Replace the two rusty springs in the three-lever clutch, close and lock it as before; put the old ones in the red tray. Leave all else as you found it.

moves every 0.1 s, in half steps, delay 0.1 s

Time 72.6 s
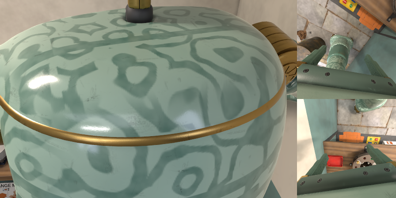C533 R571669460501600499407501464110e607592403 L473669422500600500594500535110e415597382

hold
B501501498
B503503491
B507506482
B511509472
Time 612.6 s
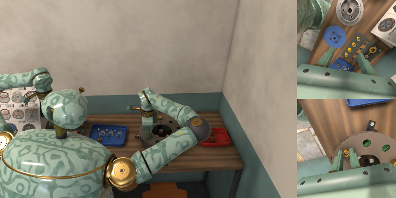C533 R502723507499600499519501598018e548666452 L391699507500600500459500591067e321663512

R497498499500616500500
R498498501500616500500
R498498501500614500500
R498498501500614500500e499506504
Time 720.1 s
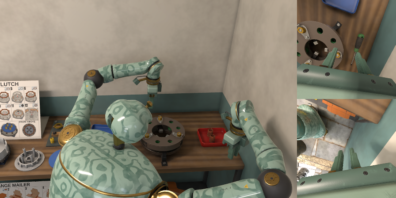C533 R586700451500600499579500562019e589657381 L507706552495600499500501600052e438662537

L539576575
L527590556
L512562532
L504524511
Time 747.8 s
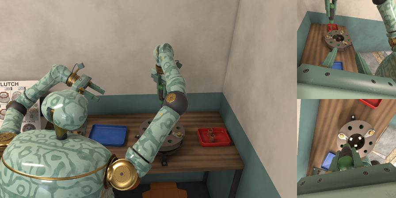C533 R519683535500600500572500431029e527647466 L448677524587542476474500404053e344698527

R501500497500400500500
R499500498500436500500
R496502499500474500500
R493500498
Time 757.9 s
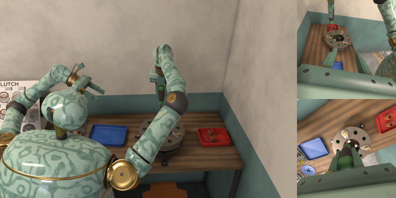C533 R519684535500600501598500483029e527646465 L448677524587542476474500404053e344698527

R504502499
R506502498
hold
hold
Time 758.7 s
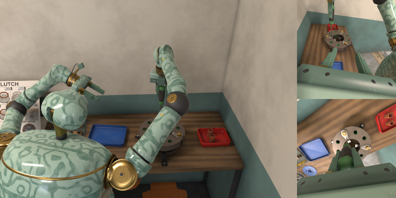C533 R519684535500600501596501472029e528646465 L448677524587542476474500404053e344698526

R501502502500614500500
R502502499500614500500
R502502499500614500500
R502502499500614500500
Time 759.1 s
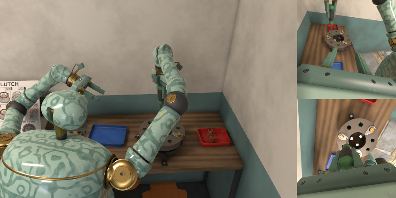C533 R519684535501600500547499412029e527647466 L448677524587542476474500404053e344698527

R502502499500614500500
R502502499500614500500
R502502499500614500500
R502502499498614501500
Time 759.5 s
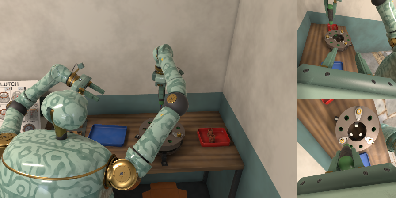C533 R519684535501600499468499405029e527648467 L448677524587542476474500404053e344698527

R502502499498614501500
R501502497498614501500
R501502497500614500500
R501502497500614500500
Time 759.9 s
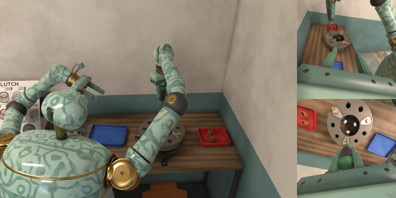C533 R519684535500600497409499458029e528649468 L448677524587542476474500404053e344698527

R501500497498604501500
R501496497
R501492497500500500500
R501490497500446500500
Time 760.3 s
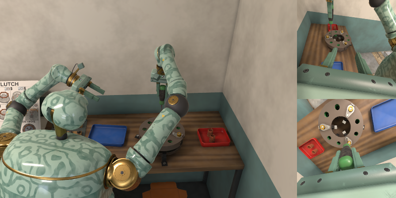C533 R520684535498600497402499522029e528651468 L448677525587542476474500403053e344698527

R502492499500410500500
R501498502500394500500
R499500503502392499500
R498498501502392499500
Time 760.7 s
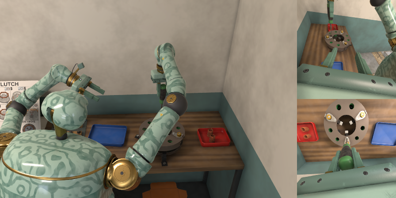C533 R520683536499600497409498458029e527649468 L448677524587542476474500404053e344698527

R497496499500392500500
R497498499500392500500
R496500499500392500500
R497500499502392499500
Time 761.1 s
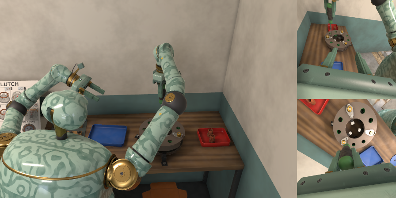C533 R519683536501600498465498406029e526647467 L448677524587542476474500404053e344698527

R497498499502392499500
R497496497500390500500
R497498497500390500500
R497498497500392500500
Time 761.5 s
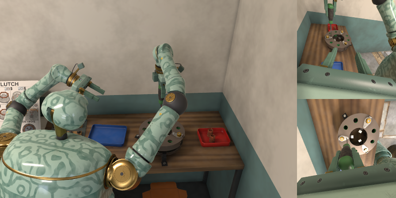C533 R519683536501600499533499405029e526647467 L448677524587542476474500404053e344698527

R499498496500392500500
R498498494501392502500
R499500496501400502500
R499502498502436499500
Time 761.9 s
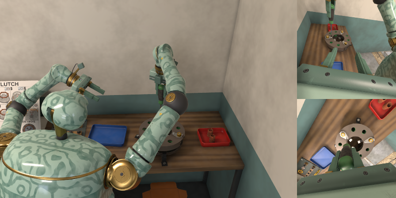C533 R519683535500600500590500456029e527646465 L448677524587542476474500404053e344698527

R499502498502474499500
R504500499
R508500499
R510500499
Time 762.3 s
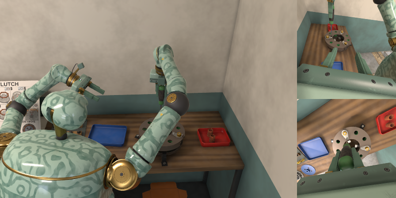C533 R519684535499600501599501484029e528646465 L448677524587542476474500404053e344698526

R510502499
R502502499
R496504499
R494504500
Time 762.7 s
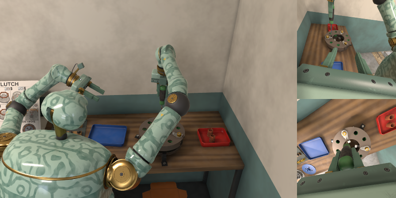C533 R520684535498600501599503484029e528646464 L448677524587542476474500403053e344698526

hold
R499502498
hold
R499502498500508500500
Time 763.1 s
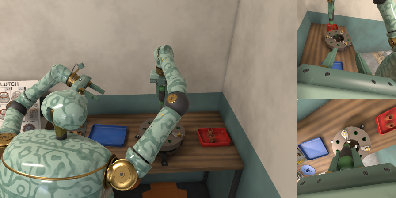C533 R519684535499600501599501484029e528646464 L448677524587542476474500404053e344698527

R500502500498546501500
R500502500498586501500
R500502500498608501500
R500502500500614500500
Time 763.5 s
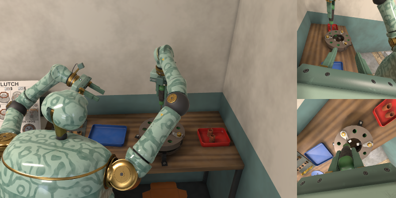C533 R519684535500600501589501455029e528647465 L448677524587542476474500404053e344698527

R500502500500614500500
R500502500500614500500
R500502500498614501500
R502502499498614501500
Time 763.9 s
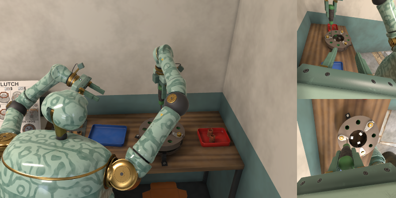C533 R519684535501600500529500404029e528647466 L448677524587542476474500404053e344698527

R502502499500614500500
R501502497499614498500
R501502497499614498500
R502502499498614501500
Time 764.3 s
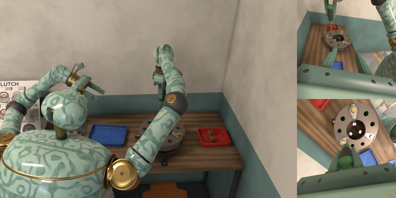C533 R519684535501600498450499413029e527648467 L448677524587542476474500404053e344698526

R501502497498614501500
R499502498499614498500
R499502498499614498500
R501500497500606500500
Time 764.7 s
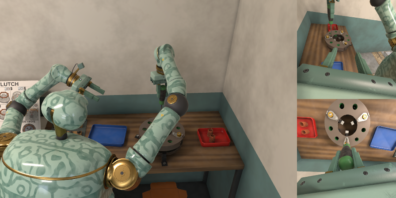C533 R520684535499600497401499486029e528650468 L448677524587542476474500404053e344698527

R501496497500558500500
R501492497500500500500
R497490499500446500500
R495492497499410498500
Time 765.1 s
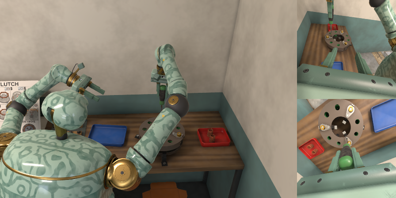C533 R520684535498600497402499517029e528651468 L448677525587542476474500404053e344698527

R497498499499394498500
R499500498500392500500
R499498498501392502500
R499496498503392501500
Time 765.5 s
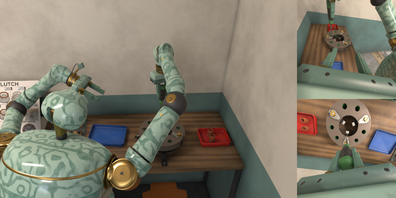C533 R519684535500600496414498450029e527648468 L448677524587542476474500404053e344698527

R499498498502392499500
R501500497500392500500
R501498497500392500500
R499498498500392500500
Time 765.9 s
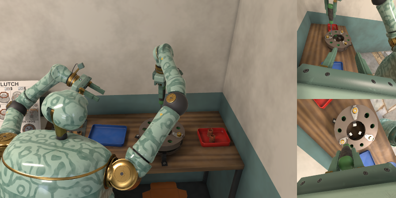C533 R519684535501600498475498403029e527647467 L448677524587542476474500404053e344698527

R499498498502392499500
R499498498500392500500
R500498500500392500500
R500498500500392500500
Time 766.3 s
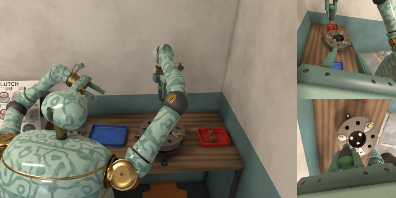C533 R520683535501600500558499419029e527646465 L448677524587542476474500404053e344698527

R499498498501390502500
R501500497501398502500
R500502500502436499500
R497502499502476499500
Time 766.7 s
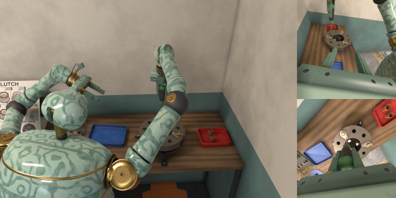C533 R520684535499600500596501473029e527646465 L448677524587542476474500404053e344698527

R494500500
R491500499
R489500499
R491500499
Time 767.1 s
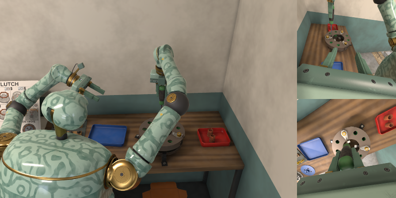C533 R519684535500600501599500483029e527646465 L448677524587542476474500404053e344698527

R500502500
R504504499
R506506498
hold
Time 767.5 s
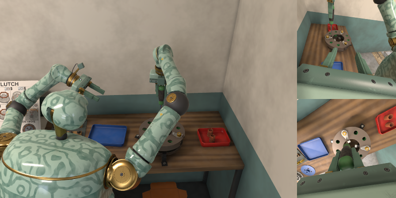C533 R519684535500600501599500483029e528646464 L448677524587542476474500404053e344698526

R502502499
hold
R500502500500506500500
R500502500500544500500
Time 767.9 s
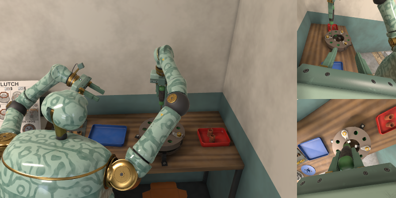C533 R519684535499600501599501483029e528646464 L448677524587542476474500404053e344698526

R500502500500586500500
R501502502500608500500
R501502502500614500500
R502502499500614500500
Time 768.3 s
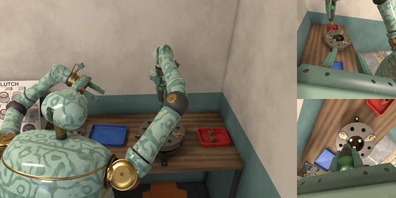C533 R519684535501600500572500431029e528647465 L448677524587542476474500404053e344698527

R502502499500614500500
R502502499500614500500
R502502499500614500500
R502502499500614500500
